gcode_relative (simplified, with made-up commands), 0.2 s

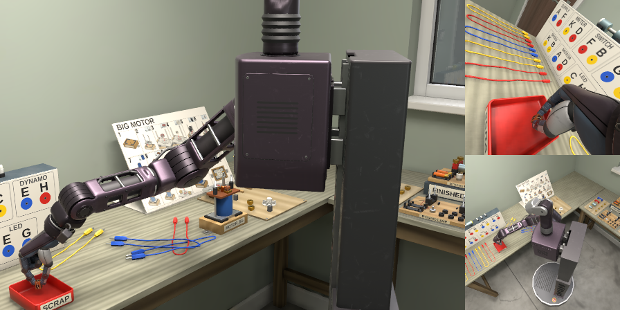R 565 -26 42, -1 0 -100, 99 17 -1, 2, tips 13 29 104, 13 48 105, 5 38 53, -9 35 47, -18 35 43. Base. Camera -28 903 599, 17 -95 -26, -98 -18 0

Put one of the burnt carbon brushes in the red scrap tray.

G91 G1 X-0.5 Y0.1 Z-10.6 A0.0 B0.0 C0.0 S0.0
